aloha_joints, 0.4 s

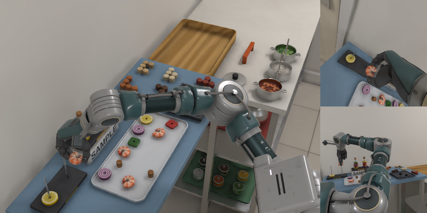R joints 117 24 -94 79 86 -77 48, 635 -5 128, 0 0 -100, 99 16 0, 35, tips 15 19 124, 24 69 125, 7 69 125, -10 42 57, -22 41 52. Torso joints 456. Base. Camera 27 513 957, 42 -64 -65, -83 -55 0
[2.043, 0.418, -1.632, 1.378, 1.494, -1.337, 0.838, 0.36, 0.015, 0.019, 0.124, 0.024, 0.069, 0.125, 0.007, 0.069, 0.125, -0.010, 0.042, 0.057, -0.022, 0.041, 0.052, 0.456, 0.000, 0.000, 0.000]

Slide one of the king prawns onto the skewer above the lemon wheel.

[2.042, 0.182, -1.614, 1.084, 1.509, -1.349, 0.779, 0.21, 0.016, 0.027, 0.123, 0.023, 0.065, 0.124, 0.007, 0.066, 0.124, -0.010, 0.042, 0.058, -0.021, 0.041, 0.053, 0.456, 0.000, 0.000, 0.000]
